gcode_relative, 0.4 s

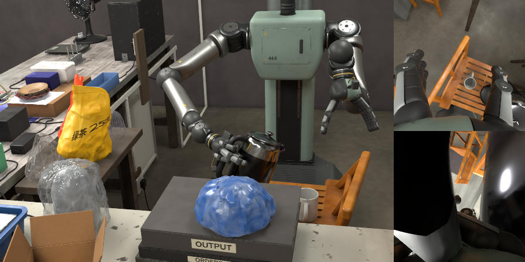R 740 -88 674, 63 76 -15, -73 53 -42, 0, tips 0 -6 140, 23 -39 38, 0 -18 63, -23 -39 37. L 734 227 809, 48 13 -87, 26 -97 0, 126, tips 0 76 145, 23 -74 147, 0 -74 147, -23 -74 147. Camera 2164 140 1433, -88 -24 -40, -23 97 -7

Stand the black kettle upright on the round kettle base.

T1 G91 G1 X-18.2 Y-7.0 Z-21.4 A11.9 B7.7 C8.0 S0.0
